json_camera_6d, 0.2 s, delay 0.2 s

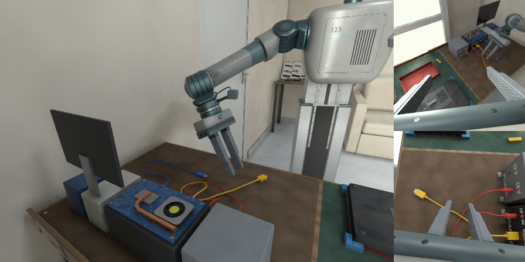R 109 107 563, 39 92 3, -64 30 -70, 37. L 479 -180 386, -69 73 -1, -45 -41 80, 128. Base. Camera 400, -5 -93 -36
{"right": {"position": [0.109, 0.107, 0.563], "rotation": [0.656, -0.255, -0.711, -0.644, 0.303, -0.703], "gripper": 0.037}, "left": {"position": [0.479, -0.180, 0.386], "rotation": [-0.575, -0.550, -0.606, -0.447, -0.410, 0.795], "gripper": 0.128}, "base": [0.000, 0.000, 0.000]}

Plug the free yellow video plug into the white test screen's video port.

{"right": {"position": [0.143, 0.100, 0.582], "rotation": [0.814, -0.362, -0.455, -0.333, 0.351, -0.875], "gripper": 0.037}, "left": {"position": [0.479, -0.180, 0.386], "rotation": [-0.574, -0.551, -0.606, -0.447, -0.410, 0.795], "gripper": 0.128}, "base": [0.000, 0.000, 0.000]}
